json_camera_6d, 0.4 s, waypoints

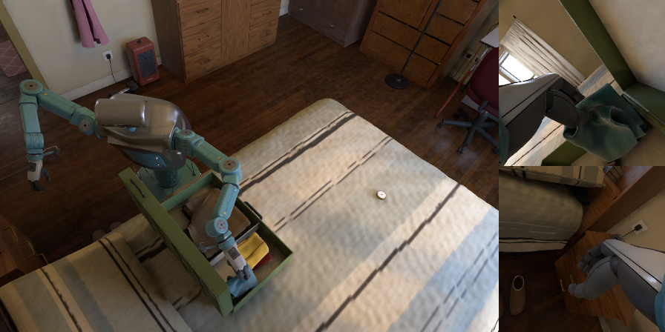R -975 84 1499, -7 56 83, -18 81 -56, 36, tips 15 21 124, 21 72 125, 4 72 125. L -32 433 1228, 20 81 55, -62 -32 71, 6, tips 15 -35 124, 22 -55 126, 4 -57 125. Base. Camera 1409, 7 -61 -79
{"right": {"position": [-0.975, 0.084, 1.499], "rotation": [0.982, 0.185, -0.047, -0.179, 0.809, -0.560], "gripper": 0.036, "thumb": [0.015, 0.021, 0.124], "index": [0.021, 0.072, 0.125], "middle": [0.004, 0.072, 0.125]}, "left": {"position": [-0.032, 0.433, 1.228], "rotation": [-0.755, 0.484, -0.443, -0.625, -0.324, 0.711], "gripper": 0.006, "thumb": [0.015, -0.035, 0.124], "index": [0.022, -0.055, 0.126], "middle": [0.004, -0.057, 0.125]}, "base": [0.000, 0.000, 0.000]}

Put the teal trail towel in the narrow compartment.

{"right": {"position": [-0.975, 0.084, 1.499], "rotation": [0.982, 0.185, -0.047, -0.179, 0.809, -0.560], "gripper": 0.037, "thumb": [0.015, 0.020, 0.125], "index": [0.021, 0.072, 0.125], "middle": [0.005, 0.072, 0.125]}, "left": {"position": [-0.081, 0.426, 1.298], "rotation": [-0.754, 0.485, -0.443, -0.646, -0.428, 0.631], "gripper": 0.000, "thumb": [0.017, -0.050, 0.118], "index": [0.020, -0.042, 0.120], "middle": [0.005, -0.051, 0.123]}, "base": [0.000, 0.000, 0.000]}
